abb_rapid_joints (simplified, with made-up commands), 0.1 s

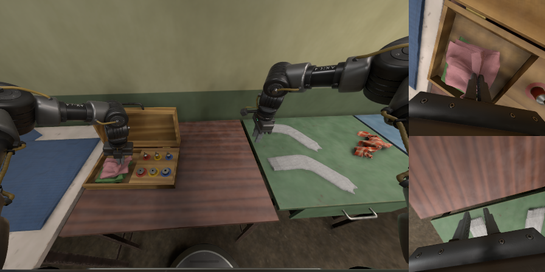R joints 112 24 -124 89 -65 20 -118, 583 -246 172, 0 0 -100, 100 1 0, 29. L joints 100 35 -129 91 -73 2 -21, 521 414 63, -8 29 -95, 25 -92 -30, 4. Torso joints 753. Base. Head 0 45. Camera 132 0 632, 71 0 -71, 0 -100 0
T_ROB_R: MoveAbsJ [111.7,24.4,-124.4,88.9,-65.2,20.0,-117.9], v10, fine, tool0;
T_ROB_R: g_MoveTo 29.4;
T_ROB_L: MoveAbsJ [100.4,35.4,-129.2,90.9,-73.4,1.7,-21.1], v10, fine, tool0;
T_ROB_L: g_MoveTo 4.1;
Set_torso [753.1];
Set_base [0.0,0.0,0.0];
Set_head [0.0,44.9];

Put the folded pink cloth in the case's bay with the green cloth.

T_ROB_R: MoveAbsJ [111.8,24.4,-124.4,88.9,-65.2,20.0,-117.9], v10, fine, tool0;
T_ROB_L: MoveAbsJ [98.6,34.2,-129.0,89.9,-72.6,1.0,-20.6], v100, fine, tool0;
T_ROB_L: g_MoveTo 0.0;
Set_base [0.1,0.0,0.0];
Set_head [0.1,45.0];
